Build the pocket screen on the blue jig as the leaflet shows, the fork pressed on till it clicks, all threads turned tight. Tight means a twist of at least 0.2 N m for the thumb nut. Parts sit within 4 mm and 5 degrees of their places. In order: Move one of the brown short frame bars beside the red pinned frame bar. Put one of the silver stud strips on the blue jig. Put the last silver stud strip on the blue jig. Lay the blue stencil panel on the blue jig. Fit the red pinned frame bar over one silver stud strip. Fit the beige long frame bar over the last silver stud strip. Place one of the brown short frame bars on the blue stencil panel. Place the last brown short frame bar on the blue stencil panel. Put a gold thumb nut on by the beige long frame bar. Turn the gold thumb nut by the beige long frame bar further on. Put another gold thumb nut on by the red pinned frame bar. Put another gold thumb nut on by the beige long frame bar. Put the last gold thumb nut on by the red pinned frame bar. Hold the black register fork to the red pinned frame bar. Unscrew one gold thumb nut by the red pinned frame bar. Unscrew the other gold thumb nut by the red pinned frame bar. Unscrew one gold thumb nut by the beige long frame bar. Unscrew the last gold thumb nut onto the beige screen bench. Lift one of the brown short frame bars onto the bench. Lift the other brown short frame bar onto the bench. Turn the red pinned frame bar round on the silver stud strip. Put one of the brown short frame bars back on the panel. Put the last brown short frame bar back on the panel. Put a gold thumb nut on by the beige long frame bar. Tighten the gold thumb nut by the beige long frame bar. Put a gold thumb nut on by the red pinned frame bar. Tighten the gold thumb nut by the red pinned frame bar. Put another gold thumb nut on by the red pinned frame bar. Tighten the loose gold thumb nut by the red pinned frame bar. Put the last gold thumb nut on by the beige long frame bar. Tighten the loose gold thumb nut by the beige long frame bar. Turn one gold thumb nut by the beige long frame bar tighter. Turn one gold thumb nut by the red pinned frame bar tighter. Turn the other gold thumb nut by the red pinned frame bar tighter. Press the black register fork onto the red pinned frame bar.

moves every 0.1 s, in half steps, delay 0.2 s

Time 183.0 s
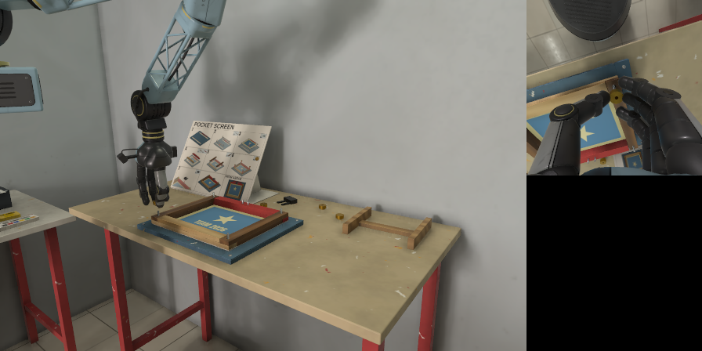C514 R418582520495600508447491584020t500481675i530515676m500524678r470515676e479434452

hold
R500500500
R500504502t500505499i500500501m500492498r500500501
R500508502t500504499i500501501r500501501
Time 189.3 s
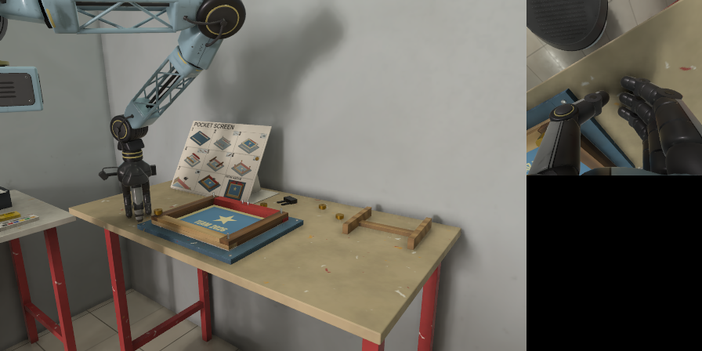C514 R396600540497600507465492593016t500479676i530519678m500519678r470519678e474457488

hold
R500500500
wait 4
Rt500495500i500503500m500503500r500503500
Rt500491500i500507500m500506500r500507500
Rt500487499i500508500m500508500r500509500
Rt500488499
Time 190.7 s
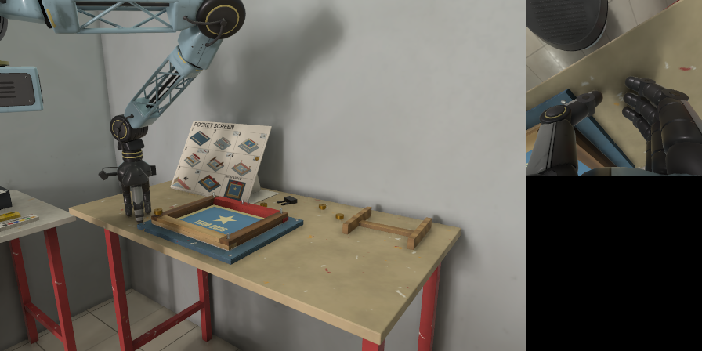C514 R396600540497600507465492593037t500467675i530527678m500527678r470527678e474456488

Rt500504501
Rt500505500
Rt500505500
R500498500t500505500
R500490500
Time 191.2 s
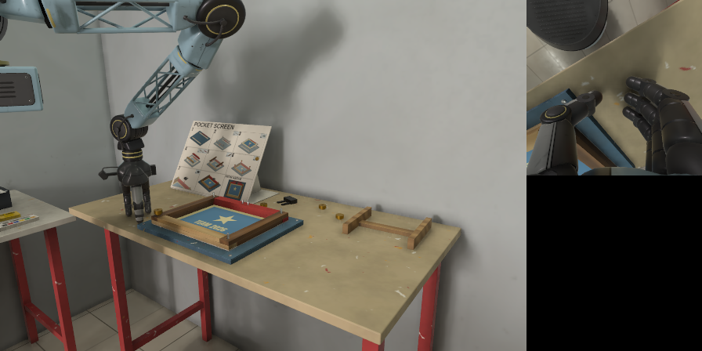C514 R396600540497600507465493593036t500468676i530527678m500527678r470528678e474456488

R500482500502500500500t500502500
R500476500t500499500
R500476500
R500484500
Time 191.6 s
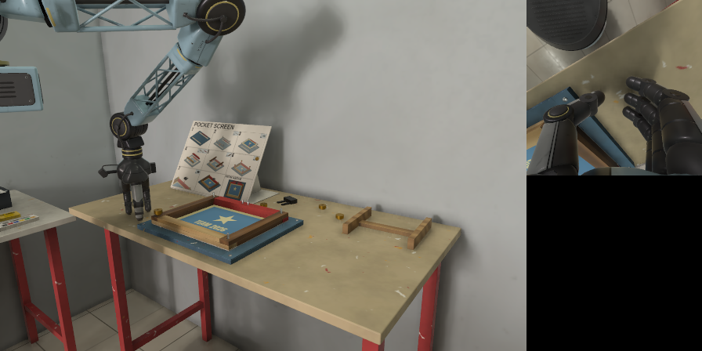C514 R396597540497600508465492593033t500472676i530527678m500527678r470528678e474455488

hold
hold
hold
R500484500e503494490
R500466500e501472490
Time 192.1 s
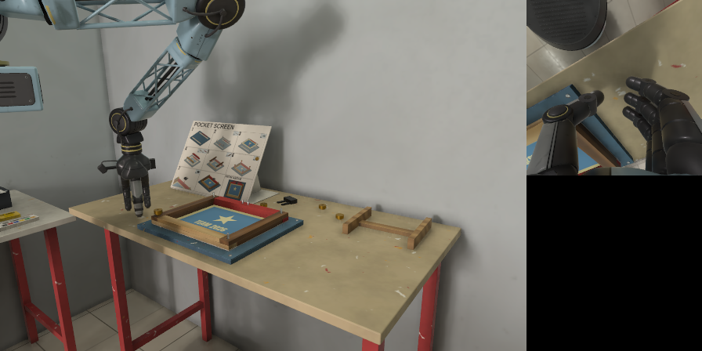C514 R396595540497600508465492593034t500470676i530527678m500527678r470528678e473451487

R500444500498494500500e492444497
R498440500496488498500
R498472504495484495500
R495516505492482497500
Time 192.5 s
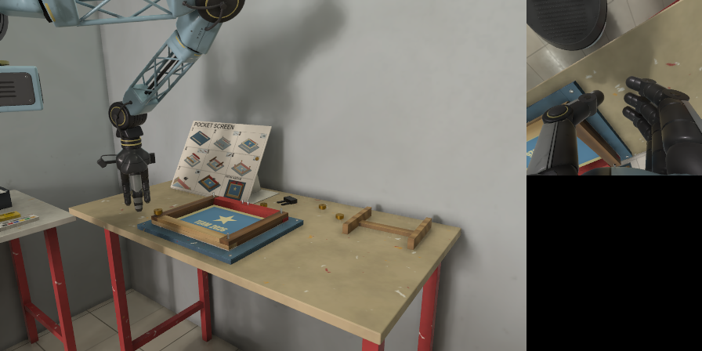C514 R396588540497600507464492593034t500470676i530527678m500527678r470528678e473446486

R498546504492482497500e487528543
R500552502492486497500e492538535
R498546498496492498500
R500536500
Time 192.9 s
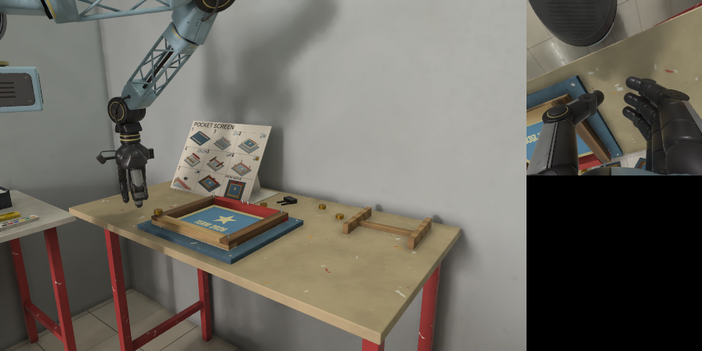C514 R396589541499600503453497588034t500470676i530527678m500527678r470528678e470442493

R500520500
hold
hold
hold
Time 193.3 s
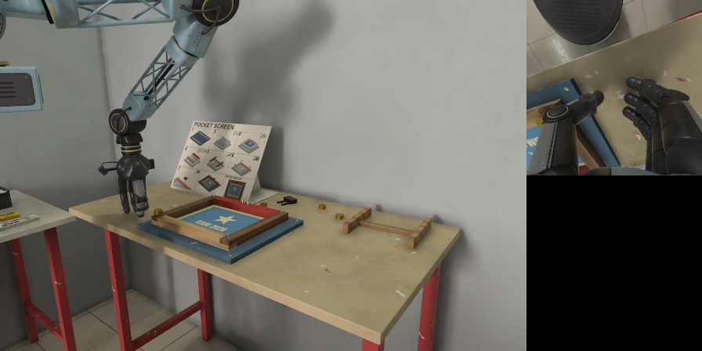C514 R396596540500600501449499586034t500470676i530527678m500527678r470528678e469449496

R500480498t500501500
R505458495e502460484
R522436480502498500500e509436455
R543432459506496499500e515424427
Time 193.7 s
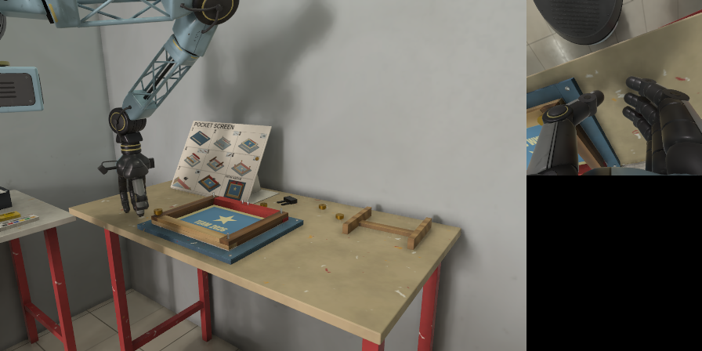C514 R396592540500600501450499586034t500471676i530527678m500527678r470528678e469445495

R570450436506494499500e519426404
R584478423504492498500e523444394
R583504427498492502500e519464410
R570518440493492505500e511476437
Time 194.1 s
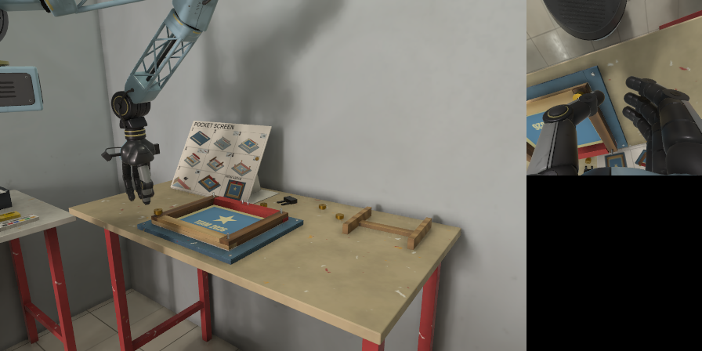C514 R406583531501600505447496585033t500471676i530528678m500527678r470528678e472433483

R545530463
R520534482
R505522495
hold
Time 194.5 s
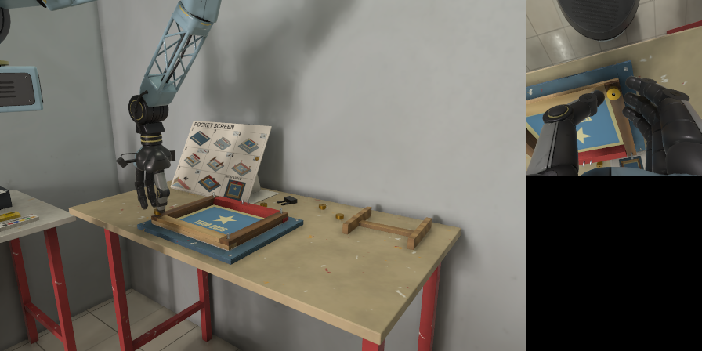C514 R418587521498600503443497582033t500471676i530528678m500527678r470528678e475429469

R498500500
hold
hold
R500500502500518500500t500504500i500497500m500497500r500497500
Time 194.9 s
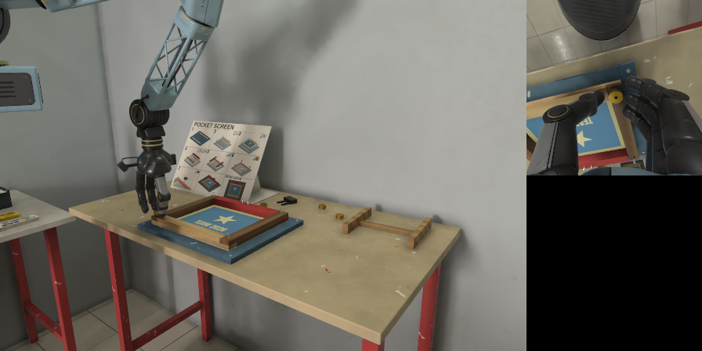C514 R418589520498600502443497582033t500471676i530528678m500527678r470528678e475431469

R500500504500540500500t500505500i500495500m500495500r500495500e513526475
R500500502500568500500t500505500
R500502500500584500500t500505500i500495500m500495500r500495500e522556448
R496502498500594500500t500505500i500495500m500495500r500495500e523564442
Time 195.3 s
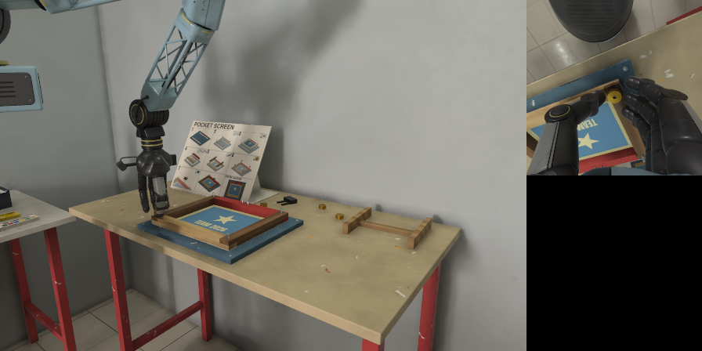C514 R418589521499600502466498594026t500475676i530524678m500524678r470524678e477436465

R496500500502594498500i500495500m500499500r500495500e518568446
R498500500502594498500t500504498i500499499m500498499r500499499e514566451
R498502502500596500500t500508497i500498499m500495498r500499499e514564451
R498502502500596500500t500511495i500497498m500493497r500497498e509570457
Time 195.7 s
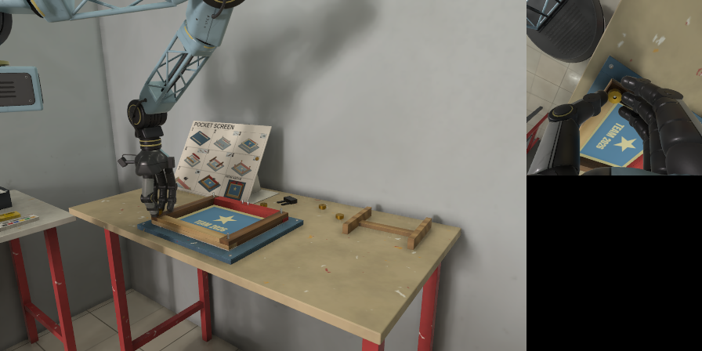C514 R418589521501600503523497597022t500477676i530519678m500523679r470519678e481445456

R498502502500594498500
R498500502500594498500t500511496i500497499m500492498r500496499e504568462
R498500502500596498500t500509497m500491498
R500500502502596500500e499570458
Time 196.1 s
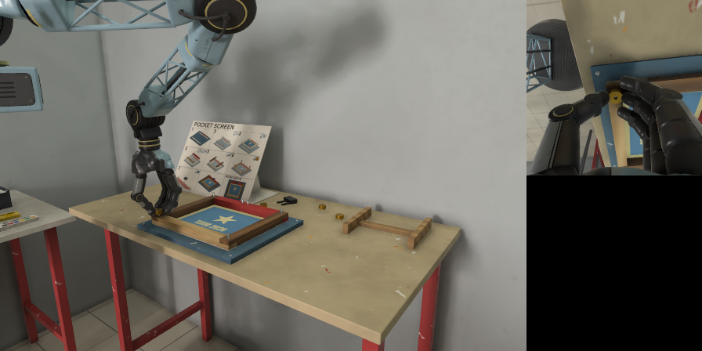C514 R417589521502600501578498562019t500480675i530517676m500523678r470517676e483458448

R500502502502596498500i500499500m500489497e497574459
R500502502500598498500i500499500
R500502502500600498500t500509497e492574467
R500502502500600500500
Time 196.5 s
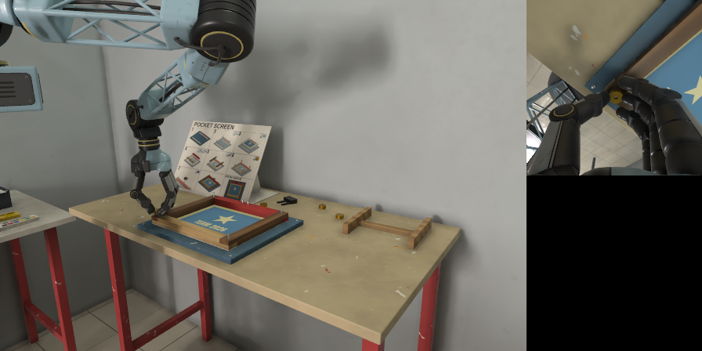C514 R417589521503600500600497499019t500481675i530515676m500523678r470515676e483472439

R500502500500598500500m500489497e486574466
R500502500500598500500e484572468
R500504500500596498500e482574468
R500502498500590498500
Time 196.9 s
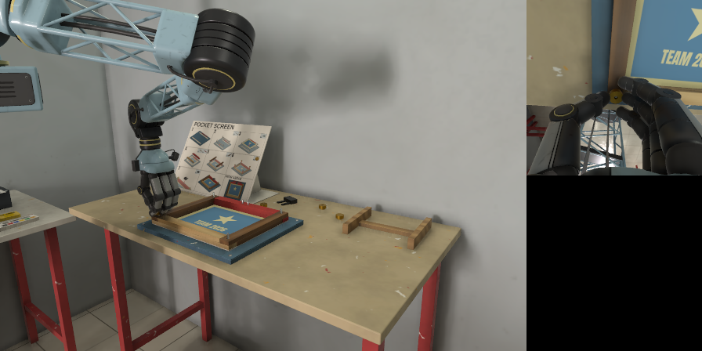C514 R417589522502600498576498435019t500481675i530515676m500523678r470515676e481486432

R500502498500582498500e486542482
R500504500500574500500e496510496
R500504500500550500500
hold
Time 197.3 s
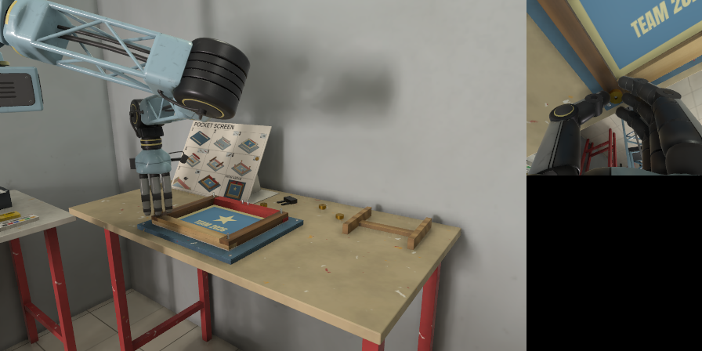C514 R418589522501600498523498403019t500481675i530515676m500523678r470515676e477499427

Ri500499500m500488496r500499500
hold
hold
R500500500500500500500
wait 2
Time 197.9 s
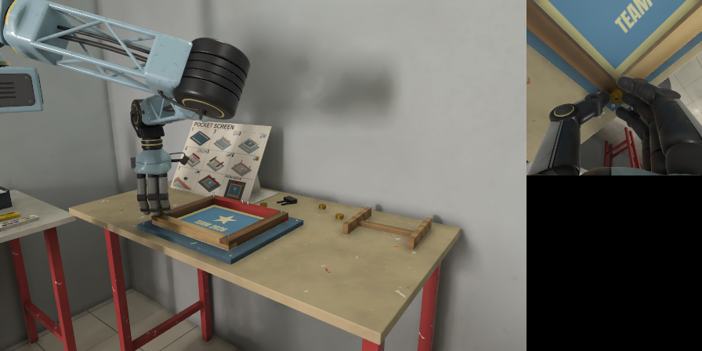C514 R418589522500600498508498400019t500481675i530514676m500523678r470514676e477499427

hold
Rt500506498m500492498
Rt500501500m500498500
Rt500499500m500501500
Ri500501500r500501500
Rt500499500i500502500m500501500r500502500
Rt500499500
Rt500496500i500505500m500504500r500505500
